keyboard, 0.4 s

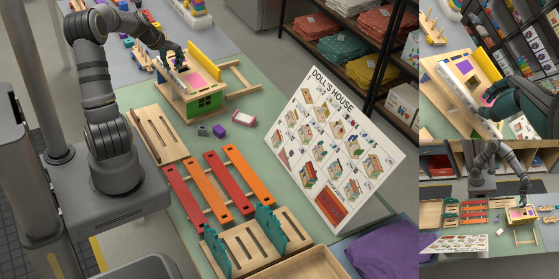R -124 930 1304, 7 99 -11, 85 0 53, 17, tips 13 25 104, 20 54 105, 6 54 105. Base. Camera 1103, 0 70 71, 100 0 0

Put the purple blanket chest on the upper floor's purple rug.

> d69 f9 s67 i3 q1 j2 z22 thumb 0 -10 0 index 0 10 0 middle 0 10 0
